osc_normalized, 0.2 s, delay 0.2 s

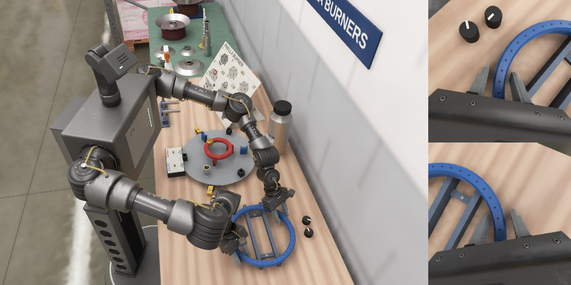R 543 -194 920, 44 -24 -87, -46 -89 1, 42. L 677 17 920, 39 -30 -87, -61 -79 0, 42. Base. Camera 573 -785 2138, -16 69 -71, 98 21 -1

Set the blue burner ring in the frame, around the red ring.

[0.002, -0.002, -0.002, 0.000, 0.000, 0.000, 0.97, 0.002, -0.002, -0.002, 0.000, 0.000, 0.000, 0.96, 0.000, 0.000, 0.000]
